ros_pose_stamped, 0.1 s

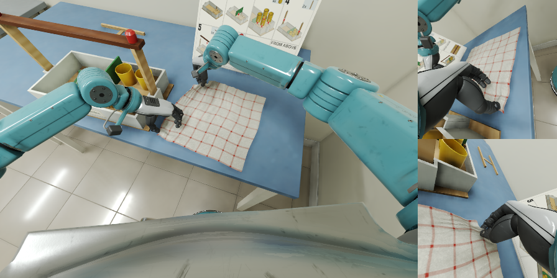R 631 -18 43, -1 -1 -100, 91 41 -1, 0, tips 15 42 123, 21 54 125, 4 53 124. L 444 107 39, 0 0 -100, -30 96 0, 50, tips 15 -14 124, 21 -79 125, 4 -79 125. Base. Camera 144 -5 494, 47 -4 -88, -8 -100 0
right_pose: {position: {x: 0.6305, y: -0.0184, z: 0.0433}, orientation: {x: -0.544, y: -0.839, z: 0.007, w: 0.002}}
right_gripper: {position: 0.0000}
right_thumb: {thumb_x: 0.0152, thumb_y: 0.0421, thumb_z: 0.1233}
right_index: {index_x: 0.0208, index_y: 0.0544, index_z: 0.1251}
right_middle: {middle_x: 0.0043, middle_y: 0.0525, middle_z: 0.1245}
left_pose: {position: {x: 0.4440, y: 0.1073, z: 0.0393}, orientation: {x: 0.149, y: -0.989, z: 0.001, w: 0.002}}
left_gripper: {position: 0.0504}
left_thumb: {thumb_x: 0.0147, thumb_y: -0.0139, thumb_z: 0.1240}
left_index: {index_x: 0.0213, index_y: -0.0790, index_z: 0.1253}
left_middle: {middle_x: 0.0039, middle_y: -0.0794, middle_z: 0.1250}
base: {forward: 0.0000, left: 0.0000, turn_left: 0.000}

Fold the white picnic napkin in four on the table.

right_pose: {position: {x: 0.6306, y: -0.0184, z: 0.0431}, orientation: {x: -0.544, y: -0.839, z: 0.007, w: 0.002}}
right_gripper: {position: 0.0006}
right_thumb: {thumb_x: 0.0172, thumb_y: 0.0549, thumb_z: 0.1183}
right_index: {index_x: 0.0208, index_y: 0.0442, index_z: 0.1211}
right_middle: {middle_x: 0.0039, middle_y: 0.0502, middle_z: 0.1232}
left_pose: {position: {x: 0.4452, y: 0.1093, z: 0.0333}, orientation: {x: 0.149, y: -0.989, z: 0.001, w: 0.002}}
left_thumb: {thumb_x: 0.0148, thumb_y: -0.0138, thumb_z: 0.1240}
left_index: {index_x: 0.0213, index_y: -0.0791, index_z: 0.1253}
left_middle: {middle_x: 0.0038, middle_y: -0.0795, middle_z: 0.1250}
